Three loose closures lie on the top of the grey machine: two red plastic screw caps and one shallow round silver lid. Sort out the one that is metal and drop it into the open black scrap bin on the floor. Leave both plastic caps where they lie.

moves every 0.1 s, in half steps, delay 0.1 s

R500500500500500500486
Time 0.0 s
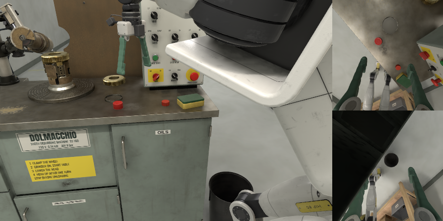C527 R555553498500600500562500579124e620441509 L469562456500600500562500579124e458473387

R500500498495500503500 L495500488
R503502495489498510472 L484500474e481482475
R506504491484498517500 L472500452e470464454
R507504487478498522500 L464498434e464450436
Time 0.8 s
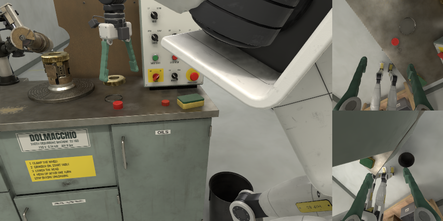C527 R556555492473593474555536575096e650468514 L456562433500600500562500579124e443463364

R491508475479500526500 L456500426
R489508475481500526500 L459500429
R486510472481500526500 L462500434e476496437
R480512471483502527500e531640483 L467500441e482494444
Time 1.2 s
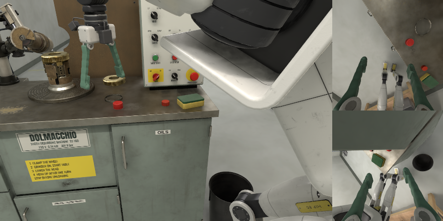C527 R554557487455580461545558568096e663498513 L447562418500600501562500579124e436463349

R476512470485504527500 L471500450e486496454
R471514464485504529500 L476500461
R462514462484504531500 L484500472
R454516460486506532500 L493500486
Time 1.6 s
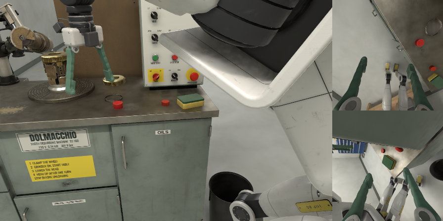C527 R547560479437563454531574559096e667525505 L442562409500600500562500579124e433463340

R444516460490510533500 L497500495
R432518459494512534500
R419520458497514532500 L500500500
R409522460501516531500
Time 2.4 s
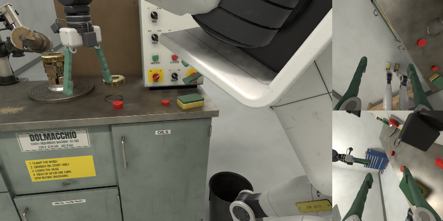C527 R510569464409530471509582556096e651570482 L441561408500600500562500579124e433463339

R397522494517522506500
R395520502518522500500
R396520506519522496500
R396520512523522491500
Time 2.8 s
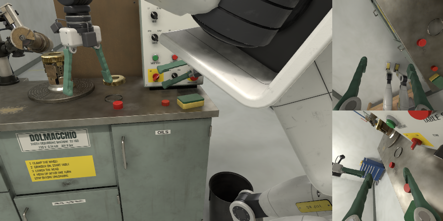C527 R487573464406531489517575564096e628585471 L441562408500600500562500579124e433463339

R400522515524522487500
R407520519523522483500
R415520521522520478500
R425520523522518474500
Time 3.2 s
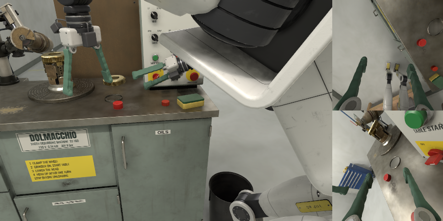C527 R467577468410542509535560572096e602590461 L441562408500600500562500579124e433463339

R433520521521516472500
R444522520518514469500
R453522518516512467500
R457520515516510467500
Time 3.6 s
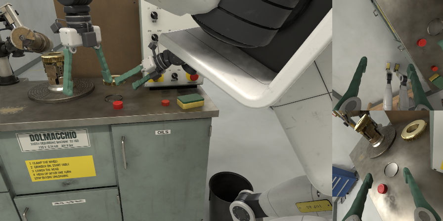C527 R454582472423559524553540574096e582585466 L441562408500600500562500579124e433463339

R464520514514510466500
R469520509512508466500
R474518504510506467500
R481516502509506469500
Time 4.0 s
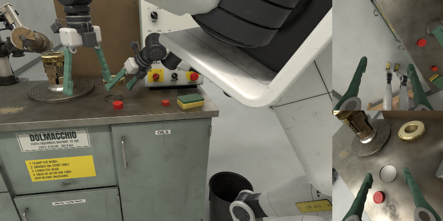C527 R446587474443575535566516573096e564576468 L441562408500600500562500579124e433463339

R486514499506506473500
R490512498503504478500
R493510496502502482500
R497506497503502486500
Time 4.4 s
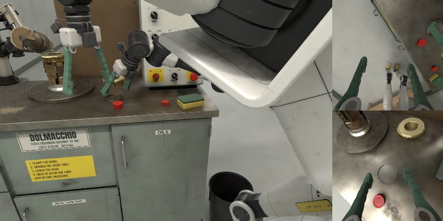C527 R444589473457582539569503572096e553570465 L441562408500600500562500579124e433463339

R499504498502500490500
R498502500
hold
R500500500
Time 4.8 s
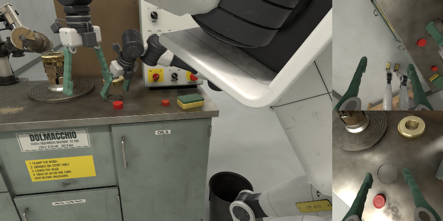C527 R444590473459583539569500572096e551568464 L441562408500600500562500579124e433463339

hold
R498504501
R490514508500502500500
R485522513
R485524513
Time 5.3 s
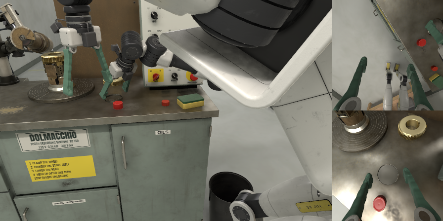C527 R441593475460583539570500571096e550568465 L441562408500600500562500579124e433463339

R488522509
R493516504
R497512503
hold
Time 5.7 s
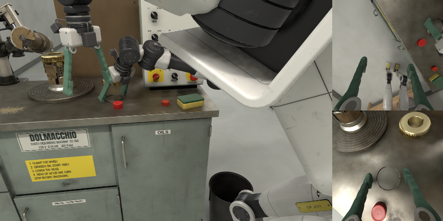C527 R440596476460583539570500571096e550567465 L441562408500600500562500579124e433463339

hold
R500502500500500500464
hold
hold
hold
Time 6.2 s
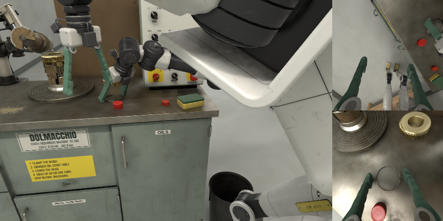C527 R440596476460583539570500571085e550567465 L441561408500600500562500579124e433463339

R500504500
hold
hold
R502490500
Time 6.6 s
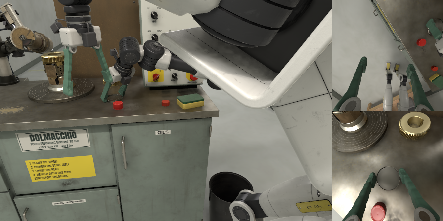C527 R440596476460583539570500571074e550567465 L441561408500600500562500579124e433463339

R510466500
R522442503
R534432504
R528450503
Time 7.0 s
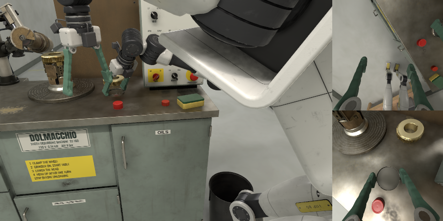C527 R445585477459582539570501572074e551568465 L441562408500600500562500579124e433463339

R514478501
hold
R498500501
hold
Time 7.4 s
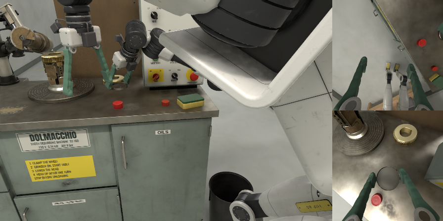C527 R446583477460583539570500571074e551568464 L441562408500600500562500579124e433463339

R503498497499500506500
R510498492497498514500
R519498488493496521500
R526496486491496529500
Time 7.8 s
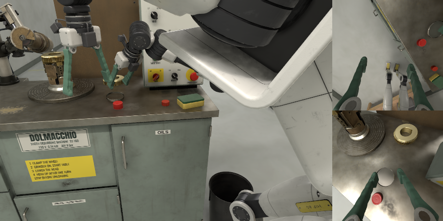C527 R448582475452580537569508572060e557573465 L441562408500600500562500579124e433463339

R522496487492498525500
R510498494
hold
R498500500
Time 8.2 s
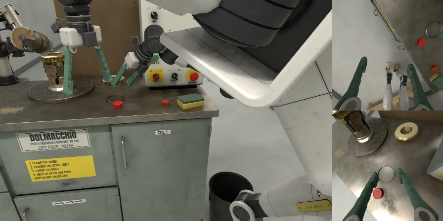C527 R451581474443575534567518572060e564577465 L441561408500600500562500579124e433463339

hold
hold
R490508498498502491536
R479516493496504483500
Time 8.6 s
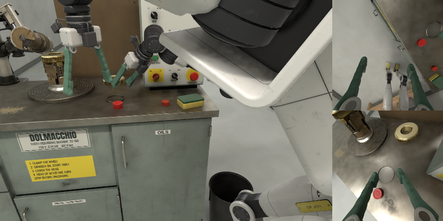C527 R450582474445577533567517572060e562576464 L441561408500600500562500579124e433463339

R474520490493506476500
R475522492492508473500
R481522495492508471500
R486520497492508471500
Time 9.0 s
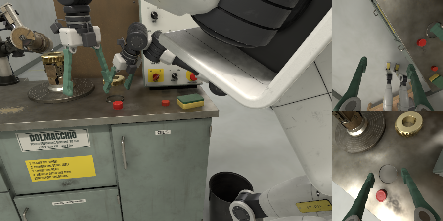C527 R445587472463588531573507567096e549569458 L441562408500600500562500579124e433463339

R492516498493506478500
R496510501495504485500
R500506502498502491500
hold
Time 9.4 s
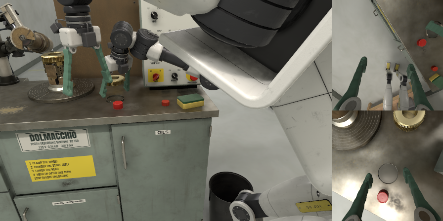C527 R444590472476593528576500565096e542563455 L441562408500600500562500579124e433463339

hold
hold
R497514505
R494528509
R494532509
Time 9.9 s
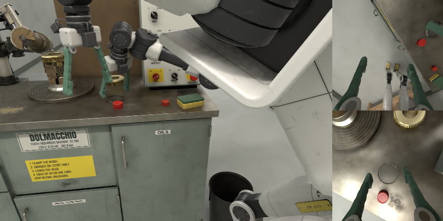C527 R443592473476593528576500565096e542564456 L441562408500600500562500579124e433463339

R496526507
R497520503
R498514501
R500506500
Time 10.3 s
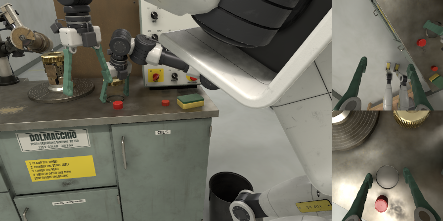C527 R443597474476593528576500565096e543564456 L441561408500600500562500579124e433463339

hold
hold
R500506500500500500490
R500506500500500500490
R500506500500500500490
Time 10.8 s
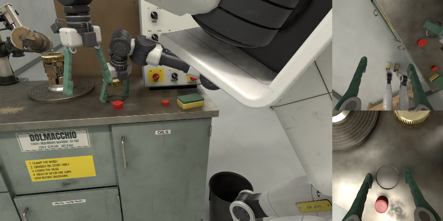C527 R443597474475593529576500565096e543564456 L441561408500600500562500579124e433463339

hold
R500506500500500500490
R500506500500500500490
R500508500500500500479
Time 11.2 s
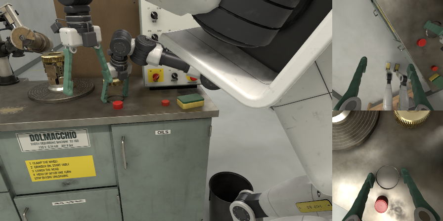C527 R443597474475593529576500565078e543564456 L441561408500600500562500579124e433463339

hold
hold
hold
R501504502
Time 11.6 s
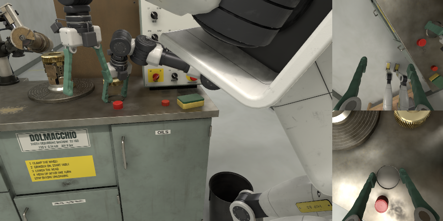C527 R443597474475592529576500565074e543564456 L441561408500600500562500579124e433463339

R504482501
R508456500
R515434495
R522432493
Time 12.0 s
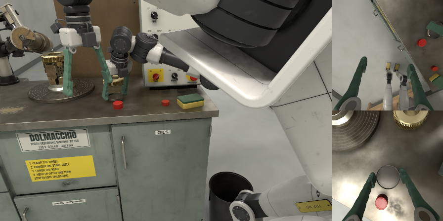C527 R444590474475592529576501565074e543564456 L441562408500600500562500579124e433463339

R515456495
hold
hold
hold
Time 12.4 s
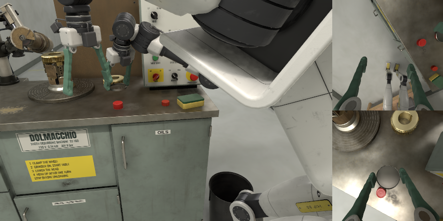C527 R446583473475593529576500565074e542563456 L441562408500600500562500579124e433463339

R495498497503498507500
R491496496507494516500
R491496494509488525500
R494496492510486529500
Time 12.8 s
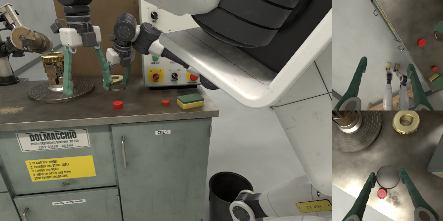C527 R445582472467589531574504567074e546567458 L441562408500600500562500579124e433463339

R496492491509484531500
R502490490509482531500
R511486490509482533500
R517484490509482533500
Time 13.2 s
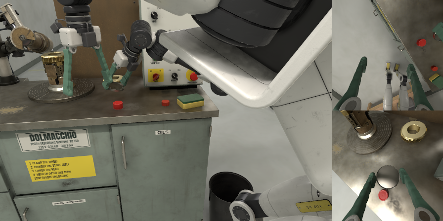C527 R445580470444577532563514577074e560575464 L441562408500600500562500579124e433463339

R527482492507482530500
R535482492505480530500
R545478490503478531500e600530530
R558476489503478530500e609528524
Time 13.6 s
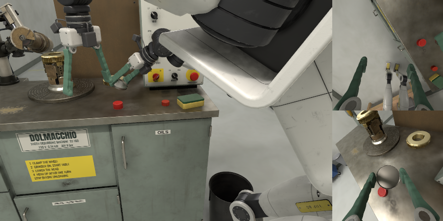C527 R452576468424559526547522585074e579581472 L441562408500600500562500579124e433463339

R573474495503476530500e620530504
R586474494501476529500e631522502
R596474496500476525500
R601478499497476520500
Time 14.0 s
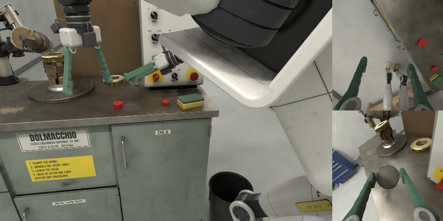C527 R471569466408539511523529593074e607585475 L441561408500600500562500579124e433463339

R603484500496476516500
R605488500495476513500
R606492504496478509500
R605498506494480507500
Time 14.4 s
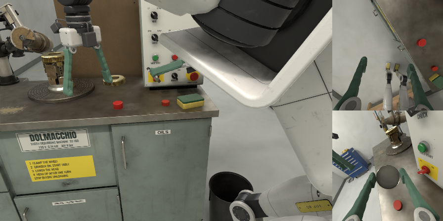C527 R492567465405530495506533594074e638575484 L441562408500600500562500579124e433463339

R599502507495482505500
R595506508495484503500
R585508508496486501500
R572512509496488499500
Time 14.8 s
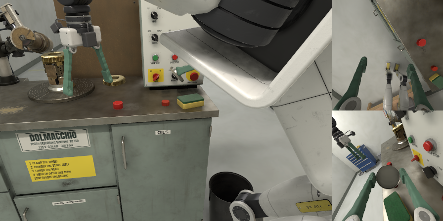C527 R514567466406528481492536593074e664555488 L441562408500600500562500579124e433463339

R565514511497490497500e566410516
R565518511497490497500e559420504
R568520510497490497500e553452476
R570524508495490495500e550482452
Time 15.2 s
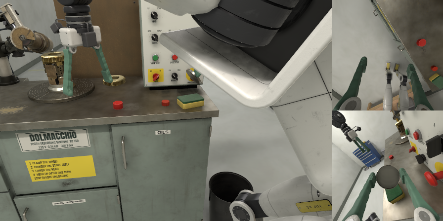C527 R531571467409529471484539591074e677540487 L441562408500600500562500579124e433463339

R577532512496488493500e546490445
R587544514494486490500e546474455
R591556515495486488500
R588562519495488486500
